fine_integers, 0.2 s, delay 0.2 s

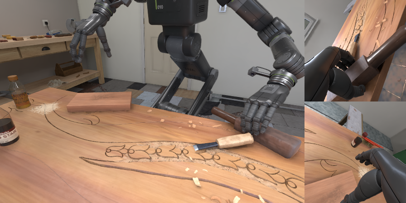R 545 31 230, 0 0 -100, 100 0 0, 96, tips 15 -12 123, 21 106 124, 4 106 125, -13 107 122, -28 104 102. L 338 524 51, 25 9 -96, -91 35 -21, 47, tips 15 -16 125, 21 -78 126, 4 -78 125, -12 -79 122, -27 -80 109. Camera 846 568 339, -67 -60 -44, -66 75 0
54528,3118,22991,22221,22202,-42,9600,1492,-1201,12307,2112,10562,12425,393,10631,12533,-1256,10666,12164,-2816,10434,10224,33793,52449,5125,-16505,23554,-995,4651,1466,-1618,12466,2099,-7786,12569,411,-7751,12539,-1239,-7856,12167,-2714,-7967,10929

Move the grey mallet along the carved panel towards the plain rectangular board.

54541,3132,22980,22222,22206,-25,9600,1492,-1200,12307,2112,10562,12425,393,10631,12533,-1256,10666,12164,-2816,10434,10224,33801,52452,5128,-16502,23557,-994,2468,1673,-3980,11907,2056,-6385,12357,404,-7018,12400,-1244,-7119,12134,-2710,-7155,10927
